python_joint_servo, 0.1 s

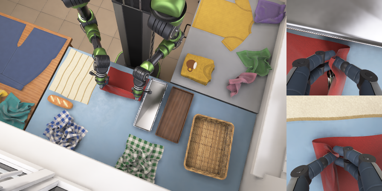R joints -42 -23 130 -26 -77 -139, 320 -68 41, 0 0 -100, -100 0 0, 0, tips 0 -5 142, 12 6 145, -12 6 145. L joints -17 -32 137 -16 -68 -156, 314 179 46, 0 0 -100, 99 11 0, 0, tips 0 5 142, 12 -6 145, -12 -6 145. Torso joints 586. Base. Camera 583 305 1268, -22 -8 -97, -36 93 1
right.servo_j([-0.731, -0.396, 2.273, -0.452, -1.344, -2.433])
right.gripper.move(0.000)
right.move_thumb(0.000, -0.005, 0.142)
right.move_index(0.012, 0.006, 0.145)
right.move_middle(-0.012, 0.006, 0.145)
left.servo_j([-0.295, -0.566, 2.388, -0.278, -1.184, -2.716])
left.gripper.move(0.000)
left.move_thumb(0.000, 0.005, 0.142)
left.move_index(0.012, -0.006, 0.145)
left.move_middle(-0.012, -0.006, 0.145)
torso.move(0.586)
base.move(0.000, 0.000, 0.000)

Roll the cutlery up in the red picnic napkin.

right.servo_j([-0.748, -0.412, 2.269, -0.463, -1.335, -2.408])
right.move_thumb(0.000, 0.001, 0.140)
right.move_index(0.012, -0.001, 0.142)
right.move_middle(-0.012, 0.000, 0.142)
left.servo_j([-0.305, -0.590, 2.380, -0.288, -1.156, -2.697])
left.move_thumb(0.000, -0.002, 0.139)
left.move_index(0.012, 0.000, 0.142)
left.move_middle(-0.012, 0.000, 0.142)
